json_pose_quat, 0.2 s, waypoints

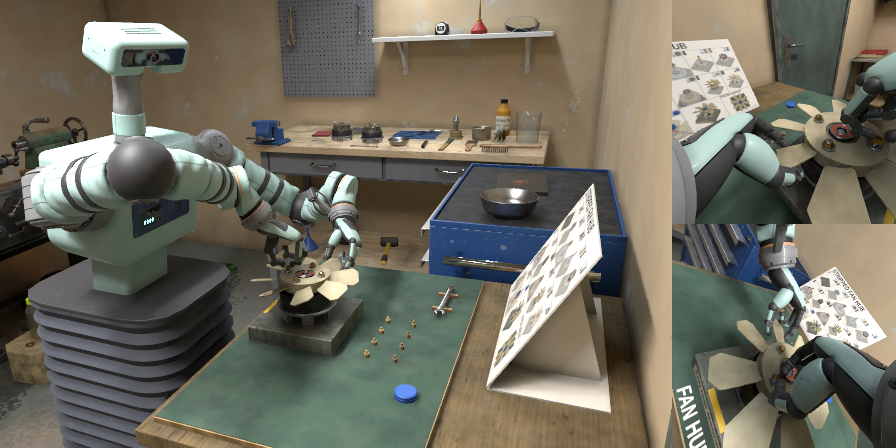R 394 0 142, 0 -1 -100, 90 44 0, 2, tips 15 28 90, 15 49 92, 5 37 54. L 463 75 120, -26 -59 -76, -92 40 0, 19, tips 13 -18 104, 12 -61 105, 5 -36 63. Base. Camera 885 -912 583, -37 87 -32, 93 37 -4
{"right": {"position": [0.394, 0.000, 0.142], "rotation": [0.002, 0.528, 0.850, -0.003], "gripper": 0.002, "thumb": [0.015, 0.028, 0.090], "index": [0.015, 0.049, 0.092], "middle": [0.005, 0.037, 0.054]}, "left": {"position": [0.463, 0.075, 0.120], "rotation": [0.287, 0.515, -0.785, 0.189], "gripper": 0.019, "thumb": [0.013, -0.018, 0.104], "index": [0.012, -0.061, 0.105], "middle": [0.005, -0.036, 0.063]}, "base": [0.000, 0.000, 0.000]}

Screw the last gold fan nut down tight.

{"right": {"position": [0.394, 0.000, 0.140], "rotation": [-0.002, 0.315, 0.949, -0.003], "gripper": 0.005, "thumb": [0.015, 0.026, 0.090], "index": [0.015, 0.051, 0.092], "middle": [0.005, 0.037, 0.053]}, "left": {"position": [0.463, 0.074, 0.120], "gripper": 0.016, "thumb": [0.013, -0.020, 0.105], "index": [0.013, -0.058, 0.105]}}
